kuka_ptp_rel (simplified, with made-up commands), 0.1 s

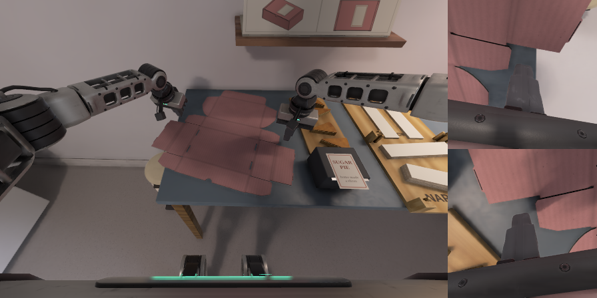R joints 83 39 -104 79 88 -70 59, 510 -229 37, 0 0 -100, 31 95 0, 0. L joints 72 26 -85 57 72 -58 15, 637 180 39, 35 -11 -93, 31 95 0, 0. Torso joints 405. Base. Head 0 53. Camera 114 0 489, 60 0 -80, 0 -100 0

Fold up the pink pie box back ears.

R: PTP_REL {A1 -1.00, A2 -0.46, A3 -0.07, A4 -0.92, A5 -0.38, A6 0.80, A7 -0.28}
L: PTP_REL {A1 -0.92, A2 -0.64, A3 0.03, A4 -1.35, A5 -0.20, A6 0.98, A7 -0.59}
L: GRIP(0.5)
